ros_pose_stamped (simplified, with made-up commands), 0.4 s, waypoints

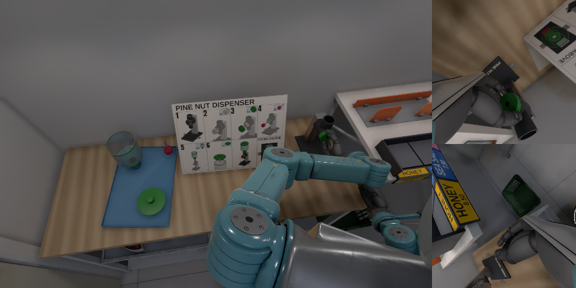R 450 -98 87, 87 50 0, 19 -33 -92, 7, tips 15 36 124, 21 58 125, 4 58 125. L 564 58 140, 87 50 1, -4 4 100, 47, tips 25 -15 124, 20 -79 125, 3 -76 125. Base. Camera -25 243 836, 50 23 -84, 37 -93 -3
right_pose: {position: {x: 0.4499, y: -0.0978, z: 0.0866}, orientation: {x: -0.668, y: 0.229, z: -0.468, w: 0.532}}
right_gripper: {position: 0.0069}
right_thumb: {thumb_x: 0.0155, thumb_y: 0.0359, thumb_z: 0.1244}
right_index: {index_x: 0.0211, index_y: 0.0578, index_z: 0.1253}
right_middle: {middle_x: 0.0040, middle_y: 0.0578, middle_z: 0.1250}
left_pose: {position: {x: 0.5641, y: 0.0584, z: 0.1395}, orientation: {x: 0.337, y: 0.617, z: 0.605, w: 0.373}}
left_gripper: {position: 0.0469}
left_thumb: {thumb_x: 0.0249, thumb_y: -0.0154, thumb_z: 0.1242}
left_index: {index_x: 0.0204, index_y: -0.0788, index_z: 0.1255}
left_middle: {middle_x: 0.0026, middle_y: -0.0759, middle_z: 0.1253}
base: {forward: 0.0000, left: 0.0000, turn_left: 0.000}

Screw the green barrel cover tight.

right_pose: {position: {x: 0.4500, y: -0.0977, z: 0.0864}, orientation: {x: -0.668, y: 0.229, z: -0.468, w: 0.532}}
right_gripper: {position: 0.0098}
right_thumb: {thumb_x: 0.0155, thumb_y: 0.0339, thumb_z: 0.1244}
right_index: {index_x: 0.0211, index_y: 0.0598, index_z: 0.1253}
right_middle: {middle_x: 0.0040, middle_y: 0.0598, middle_z: 0.1250}
left_pose: {position: {x: 0.5578, y: 0.0550, z: 0.1400}, orientation: {x: 0.339, y: 0.616, z: 0.607, w: 0.371}}
left_gripper: {position: 0.0508}
left_thumb: {thumb_x: 0.0150, thumb_y: -0.0171, thumb_z: 0.1243}
left_index: {index_x: 0.0215, index_y: -0.0782, index_z: 0.1255}
left_middle: {middle_x: 0.0046, middle_y: -0.0751, middle_z: 0.1253}
base: {forward: 0.0001, left: -0.0001, turn_left: 0.000}
